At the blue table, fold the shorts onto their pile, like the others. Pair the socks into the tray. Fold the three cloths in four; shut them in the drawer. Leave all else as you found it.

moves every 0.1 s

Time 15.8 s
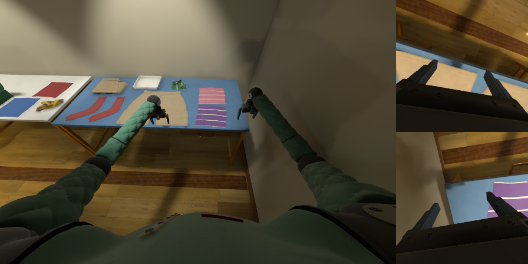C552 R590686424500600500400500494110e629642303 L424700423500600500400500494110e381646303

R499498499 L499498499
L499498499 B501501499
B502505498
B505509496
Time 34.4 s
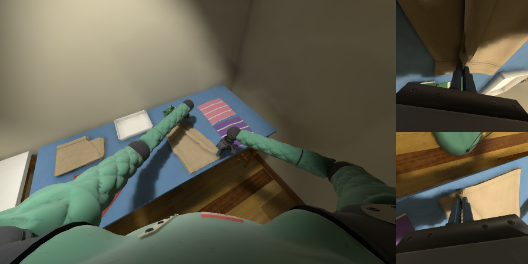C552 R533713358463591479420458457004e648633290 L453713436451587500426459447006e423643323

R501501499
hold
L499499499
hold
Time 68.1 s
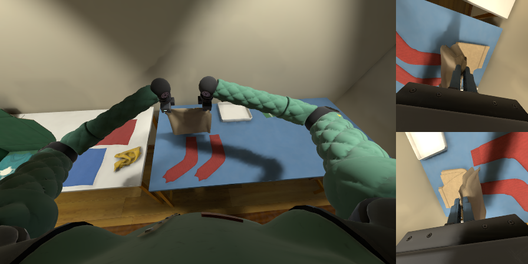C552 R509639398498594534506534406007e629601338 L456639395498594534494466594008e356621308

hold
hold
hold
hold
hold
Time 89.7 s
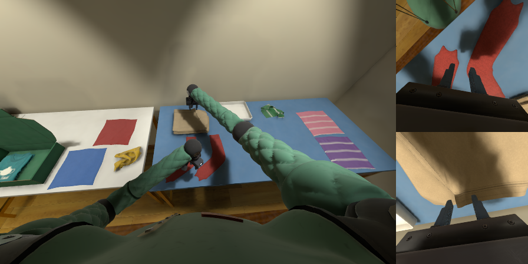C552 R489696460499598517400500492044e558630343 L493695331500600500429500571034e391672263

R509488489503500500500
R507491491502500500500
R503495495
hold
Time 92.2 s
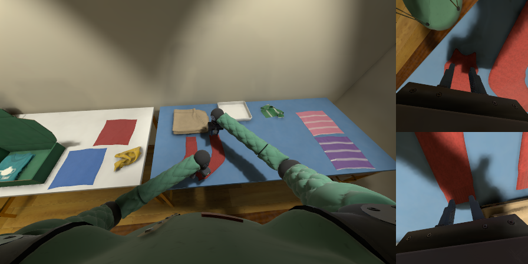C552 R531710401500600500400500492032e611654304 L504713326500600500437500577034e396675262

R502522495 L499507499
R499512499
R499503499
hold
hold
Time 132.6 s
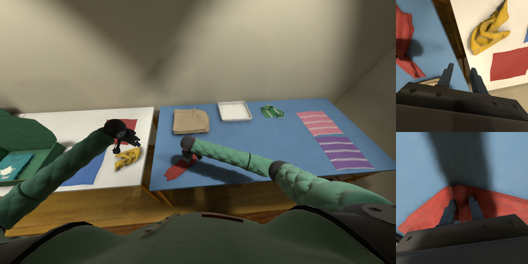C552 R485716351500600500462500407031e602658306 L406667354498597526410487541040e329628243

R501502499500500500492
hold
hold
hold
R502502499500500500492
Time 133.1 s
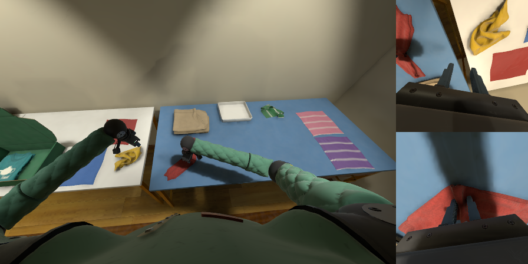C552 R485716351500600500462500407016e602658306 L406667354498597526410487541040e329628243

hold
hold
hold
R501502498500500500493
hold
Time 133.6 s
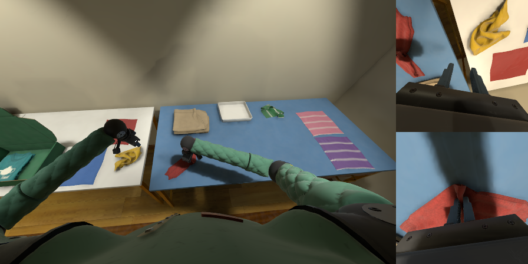C552 R485716351500600500462500407008e603658305 L406667354498597526410487541040e329628243

hold
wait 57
R501493499501500500500
R501482499502500500500
R501468499503500501500
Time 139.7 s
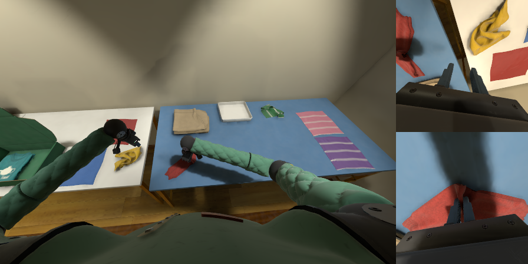C552 R485713351501600501462501407008e603657306 L406667354498597526410487541040e329628242

R501458499503500501500
R501455499503500500500
R501455499504500500500
R501456499504500500500 L501499499
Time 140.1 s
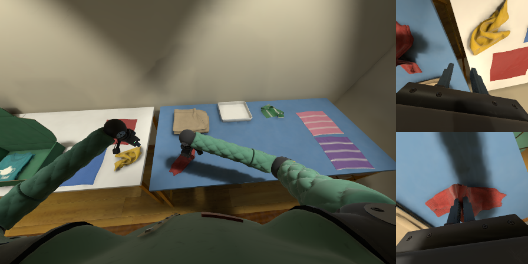C552 R485695351500600506462506408008e605654309 L406667354498597526410487541040e329628242

R501455500503500500500
R502453501503501501500
R504456501504502501500
R509456505505503501500e507478522
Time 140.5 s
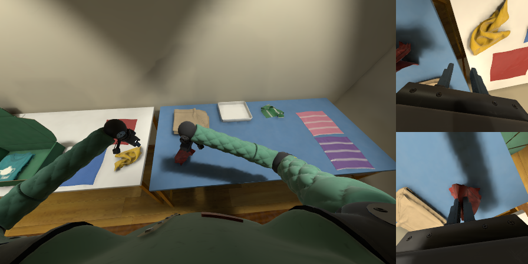C552 R486676351499599512461511409008e605650314 L406667354498597526410487541040e329628242

R514458509505504501500e514469528
R520463515505506501500e521464526
R524468518504508502500e524466520
R528471521504509502500e524473511
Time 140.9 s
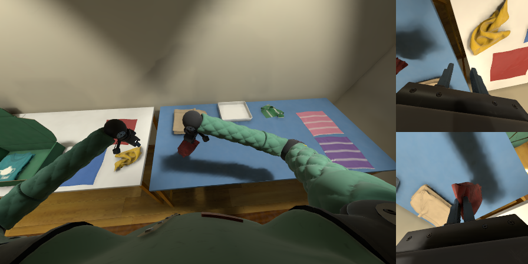C552 R493659357498598519453516413008e615636324 L406667354498597526410487541040e329628242

R530476522504510502500
R531480525505510503500
R532484527504510503500
R533489529503510502500
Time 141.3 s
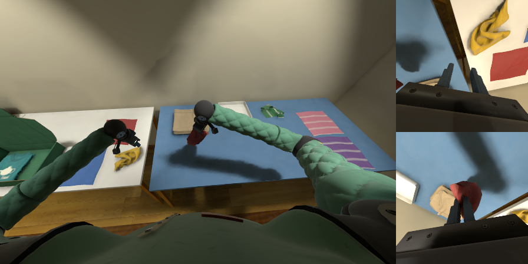C552 R506651368498597526440519422008e625630323 L406667354498597526410487541040e329628242

R532494529502510501500
R533497530502510501500
R533498531502509502500
R533498531502509502500
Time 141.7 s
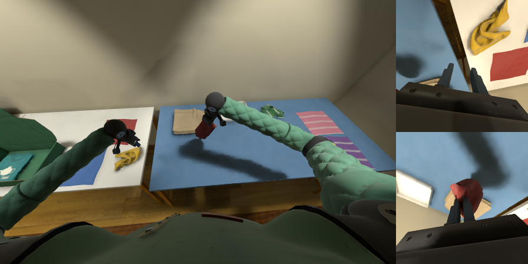C552 R519650382500596528429519432008e633626319 L406667354498597526410487541040e328628242

R533498530502509502500
R532499529502509502500
R533499530502510501500
R533498531502510501500e509493498
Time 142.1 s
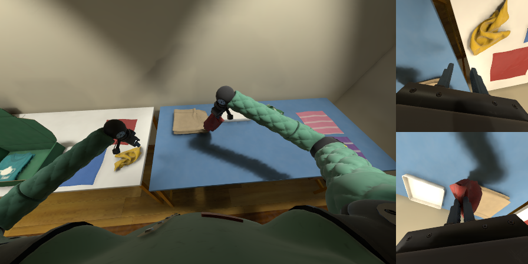C552 R531650393501595530421519442008e639623316 L406667354498597526410487541040e328628242

R532498530502509502500e509492499
R532499529502509502500e507493499
R533498530502509502500
R532498530502509502500
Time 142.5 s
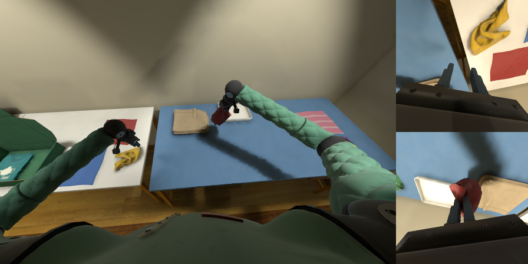C552 R547650409503595532412518455008e643620315 L406667354498597526410487541040e328628242

R532499530502509501500
R533499530502509501500
R533498530503510502500
R533498530503510502500e495503503
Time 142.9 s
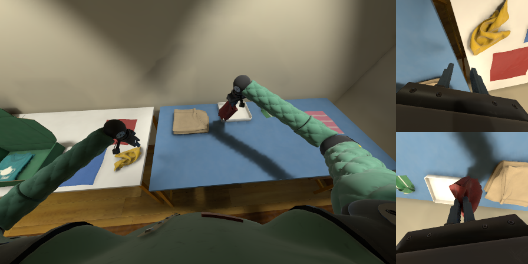C552 R561650422505594534407517469008e645618314 L406667354498597526410487541040e328628241

R532498530502509502500e492504505
R531498530502509502500
R533498530502510501500
R533499529502510501500
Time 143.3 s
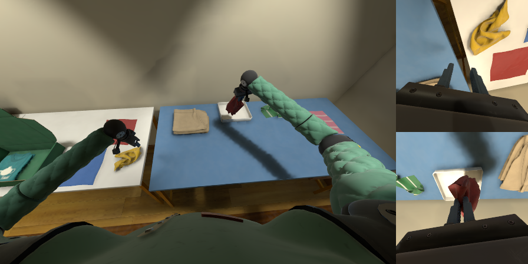C552 R574650436508593535403515482008e644618315 L406667354498597526410487541040e328628241

R531498528502509501500
R525498523502507501500
R518498516502505501500
R510498508
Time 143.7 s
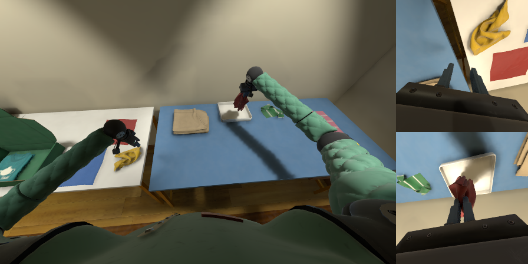C552 R585650446510593536401513493008e642617317 L406667354498597526410487541040e328628241

hold
hold
hold
hold
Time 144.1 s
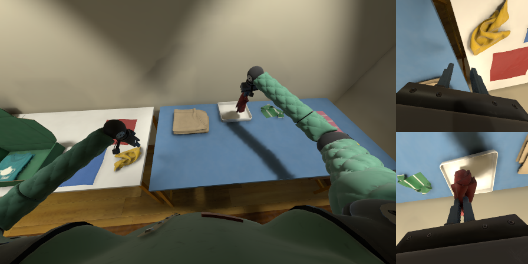C552 R586649447510593536401513494008e643617318 L406667354498597526410487541040e328628241

hold
hold
R499499499
hold
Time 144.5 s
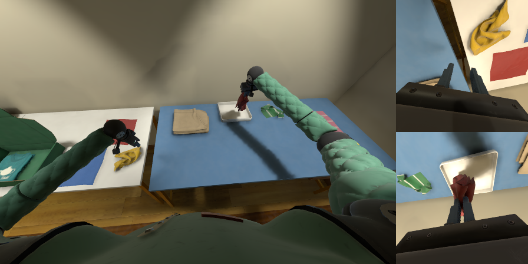C552 R586650447510593536401513494008e642617318 L406667354498597526410487541040e328628241

R500498499
hold
hold
hold
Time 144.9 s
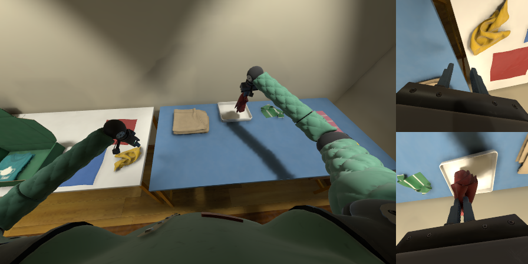C552 R586649447510593536401513494008e642617318 L406667354498597526410487541040e328628241

hold
hold
hold
hold
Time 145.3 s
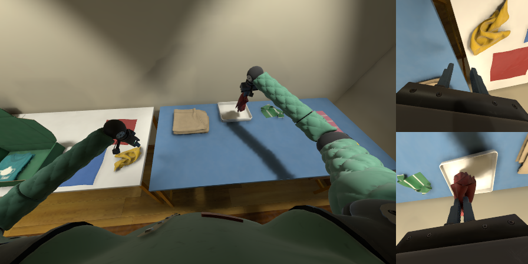C552 R586649447510593536401513494008e642617318 L406667354498597526410487541040e328628241

hold
hold
hold
hold
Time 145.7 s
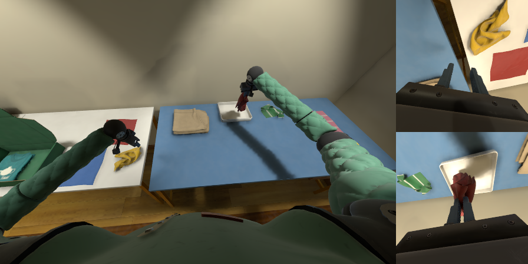C552 R586649447510593536401513494008e642617318 L406667354498597526410487541040e328628241

hold
hold
hold
hold
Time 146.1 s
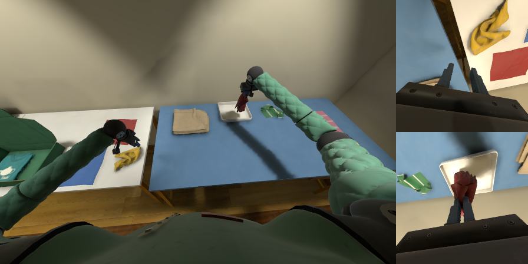C552 R586649447510593536401513494008e642617318 L406667354498597526410487541040e328628241

hold
hold
hold
hold
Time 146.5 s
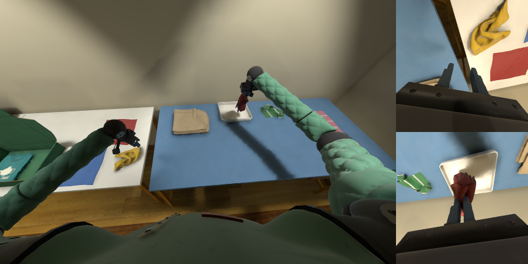C552 R586649447510593536401513494008e642617318 L406667354498597526410487541040e328628241

hold
hold
hold
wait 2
R501498500
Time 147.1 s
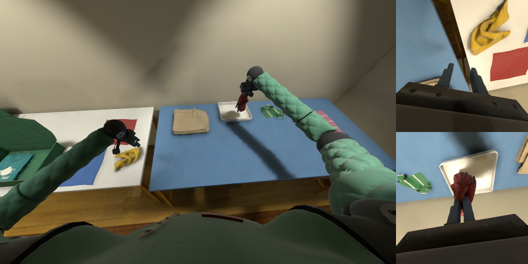C552 R586649447510593536401513494008e642617318 L406667354498597526410487541040e328628241

R504499505
R508499512
R513500520501501499500
R517500527
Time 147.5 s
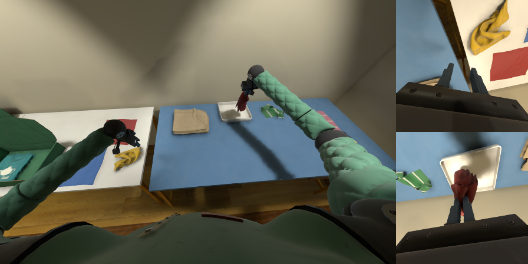C552 R589650453511592537401514494008e640616320 L406667354498597526410487541040e328628241

R518500529501500499500
R518499529502500499500
R518500529502500498500
R519499529502500498500
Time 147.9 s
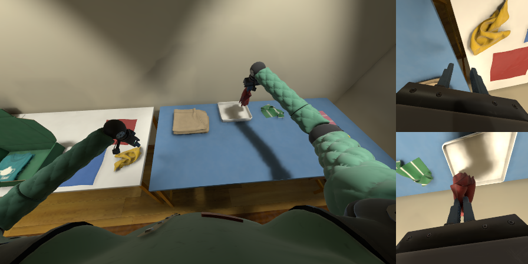C552 R596651464512592538401515495008e635613326 L406667354498597526410487541040e328628241

R519499529
R519499530502501499500
R519500529502501498500e477487524
R518502528502500498500e476486524
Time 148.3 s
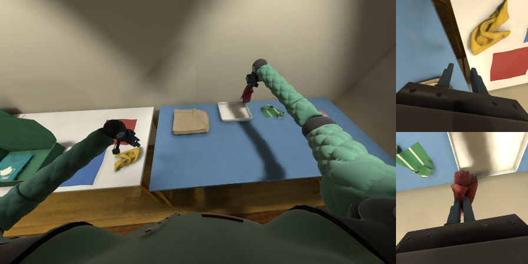C552 R605651479514591539402518495008e629609334 L406667353498597526410487541040e328628241

R517509523502500498500
R512520515502501497500
R507527507502501496500
R501531499502501496500
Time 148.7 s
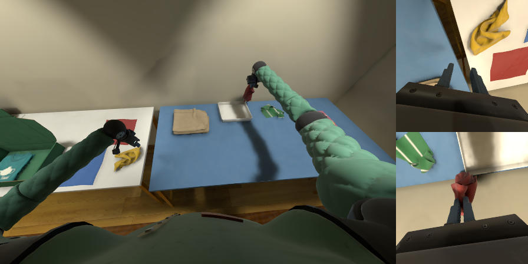C552 R610659487518589541402522496008e623608338 L406667353498597526410487541040e328628241

R491529492500501496500
R483523488499501495500
R477520485498501495500
R475518485498502495500
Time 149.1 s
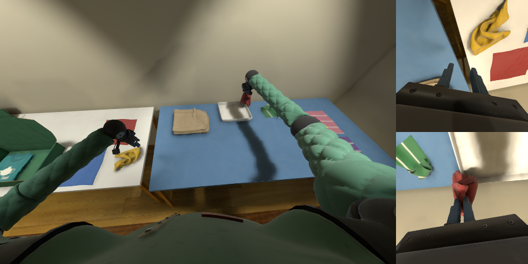C552 R604671483525588540404528497008e620614337 L406667353498597526410487541040e328628241

R474519485498502495500
R477521486498501495500
R479521487497501495500
R478522487497502495500e477506508
